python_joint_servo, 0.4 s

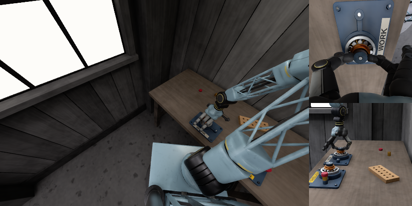R joints 57 26 34 140 -38 23 -120, 428 -183 935, 0 0 -100, -64 77 0, 32, tips 0 -29 157, 30 118 162, 0 26 159, -30 118 163. Torso joints 547. Base. Camera 13 209 1689, 58 5 -81, 9 -100 0
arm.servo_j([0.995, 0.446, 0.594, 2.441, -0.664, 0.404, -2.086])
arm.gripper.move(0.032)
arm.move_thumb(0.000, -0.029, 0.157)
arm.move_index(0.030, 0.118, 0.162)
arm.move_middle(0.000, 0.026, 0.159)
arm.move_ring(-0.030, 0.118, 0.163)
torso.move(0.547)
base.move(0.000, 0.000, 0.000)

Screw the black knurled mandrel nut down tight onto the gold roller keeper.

arm.servo_j([0.801, 0.402, 0.375, 2.441, -0.426, 0.352, -1.441])
arm.gripper.move(0.018)
arm.move_thumb(0.000, -0.026, 0.157)
arm.move_index(0.030, 0.105, 0.171)
arm.move_middle(0.000, 0.022, 0.157)
arm.move_ring(-0.030, 0.105, 0.171)
